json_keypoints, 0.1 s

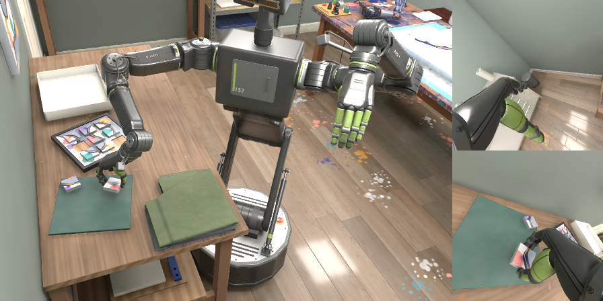R 492 -365 864, 1 1 -100, 5 -100 -1, 48, tips 15 16 124, 24 79 125, 6 79 126, -10 40 59, -21 40 53. L 498 299 1294, 0 0 -100, -100 0 0, 96, tips 15 12 123, 21 -106 124, 4 -106 125, -13 -107 122, -28 -104 102. Base. Camera 1339 241 1871, -74 -19 -65, -30 95 6
{"right": {"points": [490.6, -366.1, 984.1, 490.2, -331.2, 864.3, 493.9, -399.3, 863.9], "thumb": [14.8, 15.5, 124.4], "index": [23.8, 78.6, 125.5], "middle": [6.4, 78.9, 125.6], "ring": [-10.0, 40.4, 58.9], "little": [-21.3, 39.5, 53.0]}, "left": {"points": [498.6, 299.2, 1414.1, 440.3, 299.0, 1294.2, 556.3, 299.0, 1293.9], "thumb": [15.1, 12.0, 123.1], "index": [21.1, -105.6, 124.2], "middle": [4.0, -106.2, 125.3], "ring": [-12.5, -106.9, 121.5], "little": [-28.1, -104.4, 102.2]}, "base": [0.0, 0.0, 0.000]}

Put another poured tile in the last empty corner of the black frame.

{"right": {"points": [449.6, -394.3, 989.1, 452.3, -367.0, 869.3, 449.6, -420.4, 869.0], "thumb": [14.8, 21.5, 123.4], "index": [23.8, 75.6, 124.5], "middle": [6.4, 75.9, 124.5], "ring": [-10.1, 41.3, 57.6], "little": [-20.8, 39.7, 52.4]}, "left": {"points": [498.1, 298.5, 1414.3, 439.9, 298.5, 1294.5, 555.9, 298.5, 1294.2]}, "base": [-0.3, 0.0, 0.000]}
